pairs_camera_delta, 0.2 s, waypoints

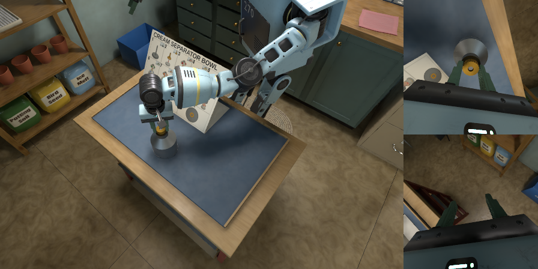R -378 -674 1284, -55 56 62, -22 -81 54, 66. L -155 -23 909, 0 56 83, -99 12 -8, 36. Base. Camera 903, 0 -56 -83

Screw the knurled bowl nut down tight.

R: position x=+0 y=+0 z=+0 grip=+1 | L: rotation rx=+0.0 ry=+6.4 rz=+9.5 grip=-36 | base forward=+0 left=+0 turn_left=+0.0
